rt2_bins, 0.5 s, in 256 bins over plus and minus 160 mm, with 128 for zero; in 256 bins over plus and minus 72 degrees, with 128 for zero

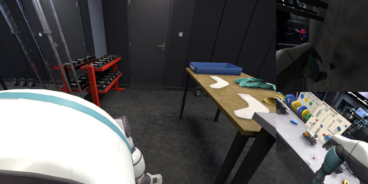R 479 -459 1001, 0 1 -100, 100 -1 0, 119, tips 21 -14 152, 30 130 154, 6 130 155. L 482 650 65, 17 68 -72, -98 21 -2, 24, tips 22 -27 153, 22 -89 154, 9 -54 93. Base. Head 80 25. Camera 242 91 1107, 16 89 -42, 98 -17 0

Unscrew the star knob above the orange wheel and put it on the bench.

0 128 128 128 128 128 128 0 128 128 128 128 128 128 128 128 128 127 127 127 133 128 126 202 128 128 128 128 128 128 128 128 128 128 128 128 128 128
